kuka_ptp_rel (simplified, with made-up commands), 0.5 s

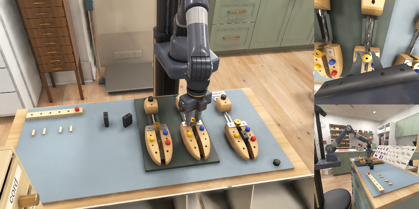R joints 20 49 67 0 64 147, 573 -184 81, 0 0 -100, -23 97 0, 31. Torso joints 541. Base. Camera 1218 -551 766, -72 25 -64, 32 95 1

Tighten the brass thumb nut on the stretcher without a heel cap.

PTP_REL {A1 -0.04, A2 0.05, A3 -0.24, A4 0.10, A5 0.17, A6 -60.53}
